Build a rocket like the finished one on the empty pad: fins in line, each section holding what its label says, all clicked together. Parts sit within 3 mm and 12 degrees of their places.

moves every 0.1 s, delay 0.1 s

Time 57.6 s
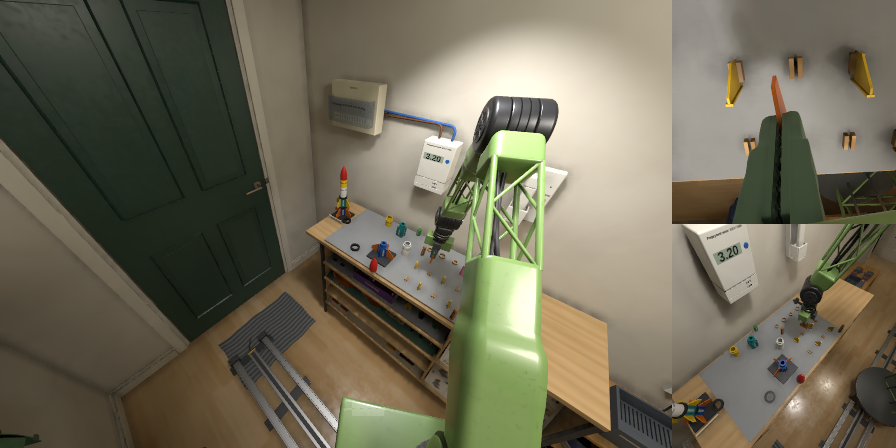C539 R611705431500600500587500451001e593540380

R473492510500463500500
R473495510500463500500
R474497510500462500500
R474497510500462501500
R473496510500462501500
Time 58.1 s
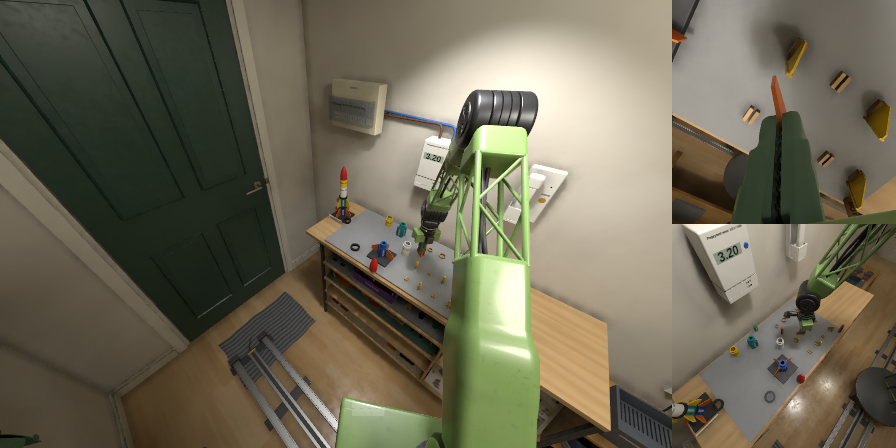C539 R597701436500600500598500520001e582537381

R473497510500462500500
R473497510500462500500
R474497510500463500500
R474497510500463500500
R473497510501462500500
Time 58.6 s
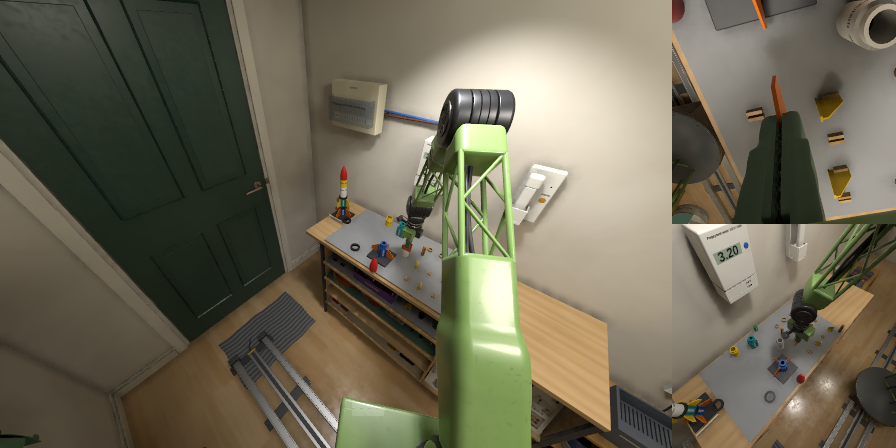C539 R582699442500600500561500579001e572537383

R473497510500462501500
R474497510500462501500
R474498510500462500500
R474498510500462500500
R473500510500462500500
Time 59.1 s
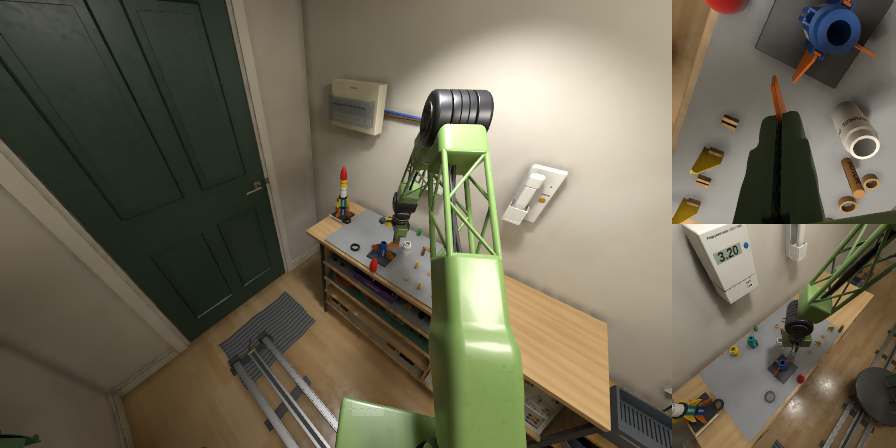C539 R568698448500600500495500600001e562538385

R474502509501463500500
R475504509501465500500
R479508508500470500500
R486516506500480500500
R492522503500489501500
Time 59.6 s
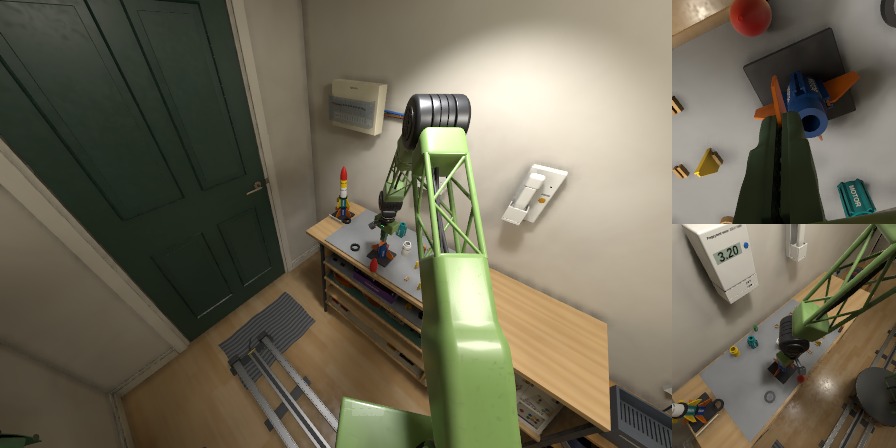C539 R555700453500600500434500575001e552541388

R497522501
R500518500500499500500
R500510500
R500503500
hold
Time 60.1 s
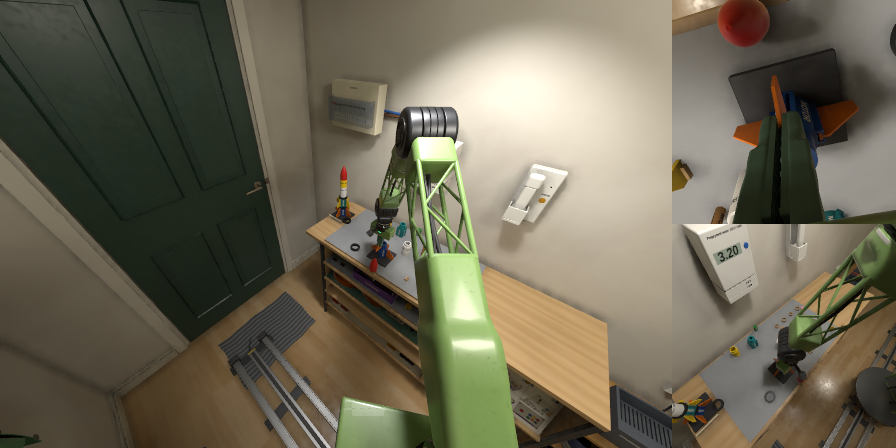C539 R553709453500600500427500568001e551548393

hold
R500501500
R500503500
R500504500
R500505500
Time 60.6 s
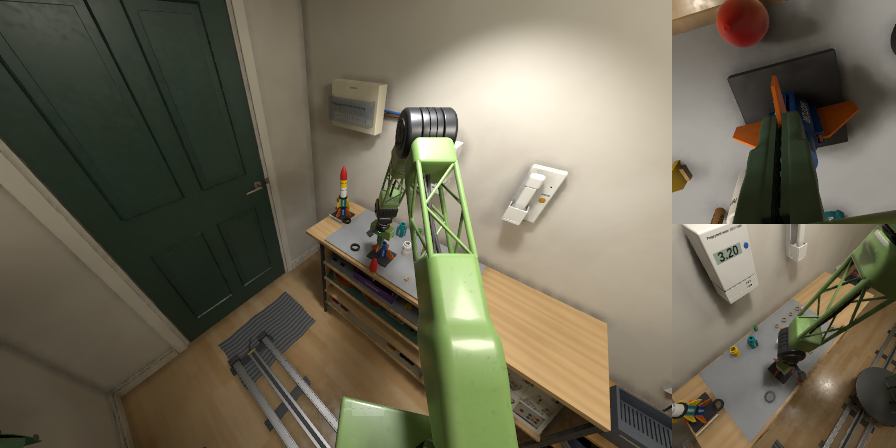C539 R553710453500600500427500568001e551548393

R500506500
R500506500
R500506500
R500506500
R500506500
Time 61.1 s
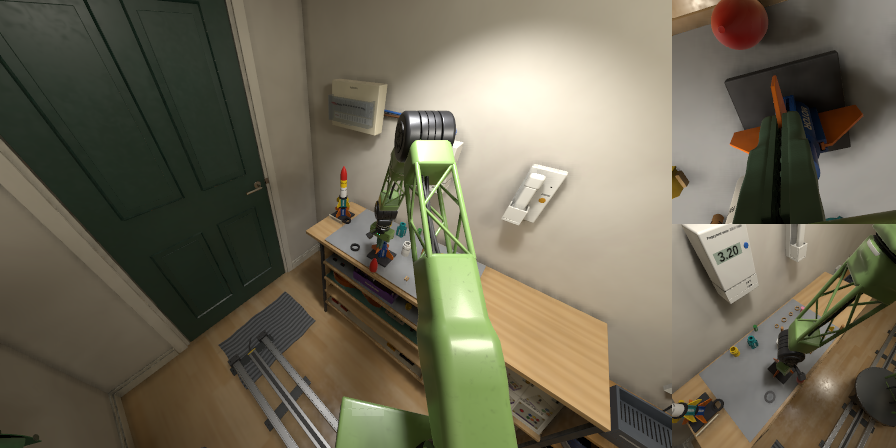C539 R553712453500600500427500569001e551550394

R500506500
R500506500
R500506500
R500505500
R500505500
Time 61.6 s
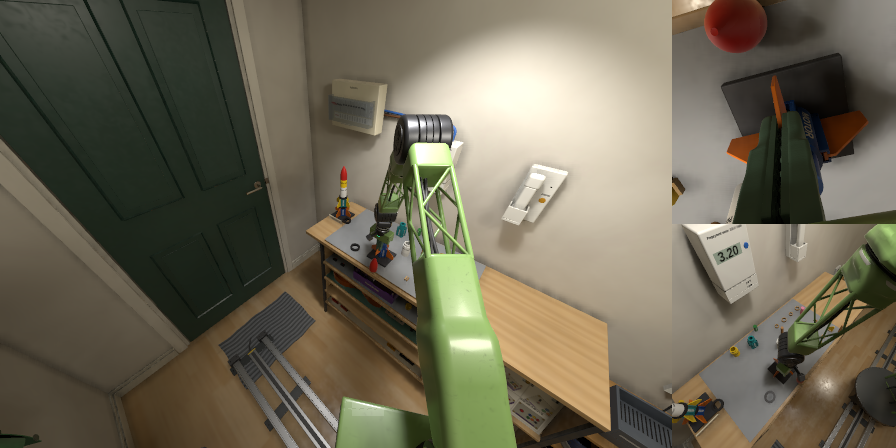C539 R553716453500600500427500569001e551553396

R500506500
R500506500
R500505500
R500505500
R500506500
